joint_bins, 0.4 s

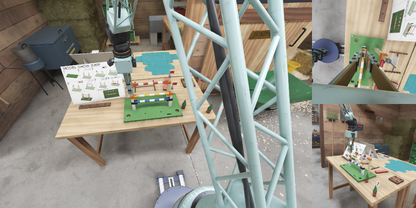R joints -33 33 105 0 42 114, 649 403 223, 0 0 -100, 99 17 0, 13. Torso joints 146. Base. Camera 59 213 754, 66 2 -75, 4 -100 0

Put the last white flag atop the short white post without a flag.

128 128 128 128 128 128 44 128 128 128 128
